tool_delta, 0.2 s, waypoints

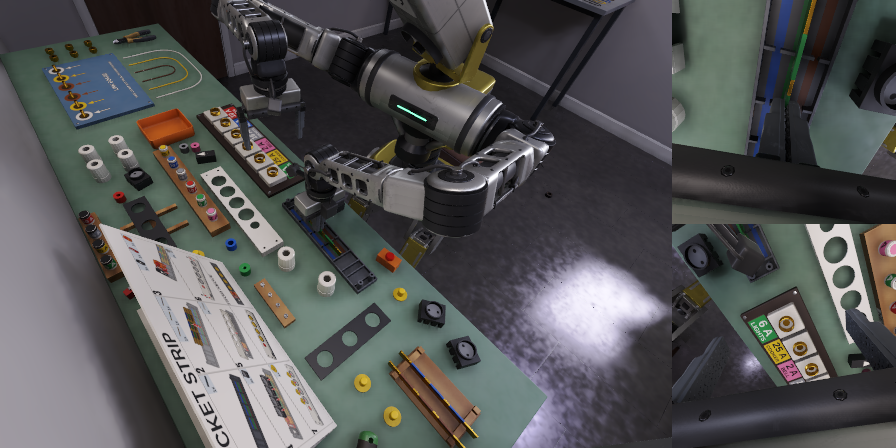R -97 490 617, 0 100 0, -90 0 -44, 110. L 15 669 513, 0 100 0, 79 0 61, 2. Base. Camera 696, 7 79 61, 100 -9 0

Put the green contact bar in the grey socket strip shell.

L500500500500500500511 B500500500
